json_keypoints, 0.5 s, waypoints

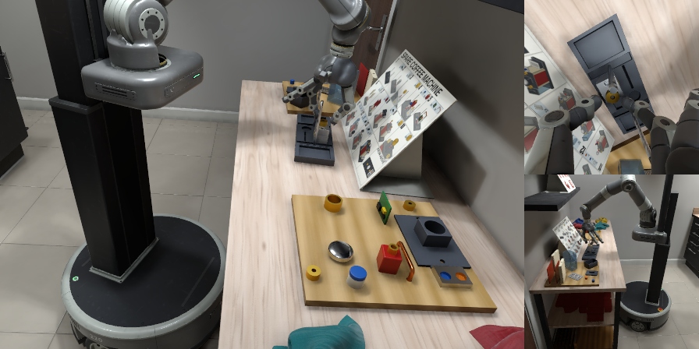R 522 224 901, -4 1 -100, -96 27 5, 33, tips 0 -29 176, 30 125 157, 0 28 178, -30 124 158. Base. Camera 642 -781 1329, -24 80 -55, 94 34 8
{"arm": {"points": [527.3, 222.0, 1021.2, 547.6, 216.2, 900.1, 496.4, 230.8, 902.5], "thumb": [0.0, -29.1, 175.7], "index": [30.3, 124.8, 156.9], "middle": [0.0, 27.5, 177.7], "ring": [-30.3, 123.8, 157.6]}, "base": [0.0, 0.0, 0.000]}

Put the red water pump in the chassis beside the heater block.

{"arm": {"points": [528.2, 221.6, 1027.2, 548.8, 215.7, 906.1, 496.5, 230.6, 908.7], "thumb": [0.0, -33.2, 175.7], "index": [30.3, 125.4, 156.2], "middle": [0.0, 30.8, 177.8], "ring": [-30.3, 124.7, 156.7]}}
